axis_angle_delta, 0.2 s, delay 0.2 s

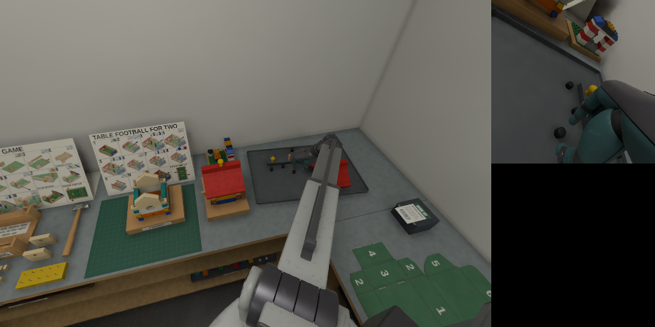R 503 -555 59, 5 -7 -100, 84 54 1, 14, tips 15 24 122, 15 70 123, 6 36 87, -9 31 78, -18 32 70. Base. Head -36 46. Camera 19 122 912, 56 -40 -72, -58 -81 0

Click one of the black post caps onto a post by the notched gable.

position: -0.8 0.0 0.1; rotation: 0.27 0.16 -0.95 13.4; gripper: 1.4; thumb: 0.0 0.0 0.0; index: 0.0 0.0 0.0; middle: 0.0 0.0 0.1; ring: 0.0 0.0 0.0; little: 0.0 0.0 0.0
base: 0.0 0.0 0.0
head: 0.1 0.1
